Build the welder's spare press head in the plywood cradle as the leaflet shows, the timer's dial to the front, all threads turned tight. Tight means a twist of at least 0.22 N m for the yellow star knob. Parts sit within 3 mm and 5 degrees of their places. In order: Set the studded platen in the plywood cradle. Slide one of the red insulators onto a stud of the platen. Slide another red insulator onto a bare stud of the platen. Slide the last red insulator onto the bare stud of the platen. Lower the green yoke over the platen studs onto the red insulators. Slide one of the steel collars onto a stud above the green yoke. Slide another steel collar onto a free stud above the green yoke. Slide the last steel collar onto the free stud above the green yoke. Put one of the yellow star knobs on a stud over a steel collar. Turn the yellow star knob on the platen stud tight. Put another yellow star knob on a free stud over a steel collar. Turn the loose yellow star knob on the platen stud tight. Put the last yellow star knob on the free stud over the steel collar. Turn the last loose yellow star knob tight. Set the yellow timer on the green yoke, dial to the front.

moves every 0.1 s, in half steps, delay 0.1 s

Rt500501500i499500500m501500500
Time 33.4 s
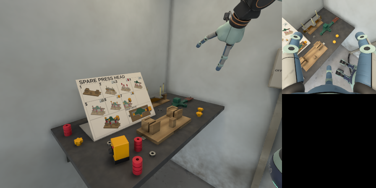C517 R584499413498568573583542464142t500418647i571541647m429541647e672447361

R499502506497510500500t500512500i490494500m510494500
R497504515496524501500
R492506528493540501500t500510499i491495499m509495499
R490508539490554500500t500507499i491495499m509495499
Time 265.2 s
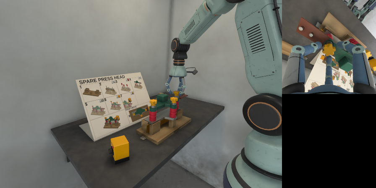C517 R551553442500600500455500411047t500469646i527516647m473516647e577451368

R498500501500420500500
R500500500500442500500
R500500500500470500500
hold
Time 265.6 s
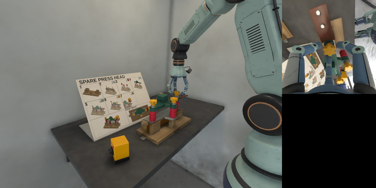C517 R551553442500600500507500400047t500469646i527516647m473516647e577451369

hold
Rt500504501i495497500m505497500
hold
Rt500505500i495497500m505497500
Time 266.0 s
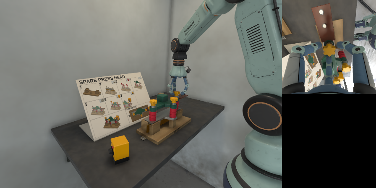C517 R551553442500600500508500400042t500471647i525515647m475514647e577451369

Rt500506500i495497500m505497500
Rt500506500i499499500m505497500
Rt500501500m505497500
Rt500507497i491494496m508496496
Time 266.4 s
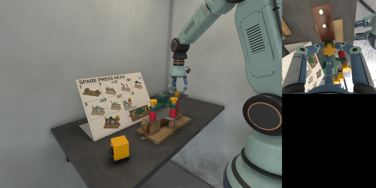C517 R551553442500600500508500400033t500476647i523513647m480511647e577451369

R502500499t500517492i477487488m520489488
Rt500522489i472484484m526486484
Ri474484485m525486485
R500498500500504500500
R500498500500524500500t500522489i473483483m526486483
R500498500500550500500t500523488i471482482m528485482
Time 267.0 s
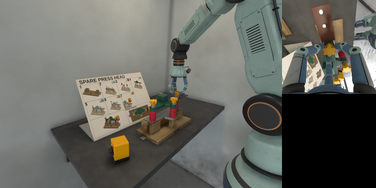C517 R551553442500600500505500400031t500477646i521513646m481511646e577451369

R502498499500576500500
R502498499500594500500
R500498497502602499500t500524487i470482480m529484481
R500498497502600499500t500527485i467480477m532482477
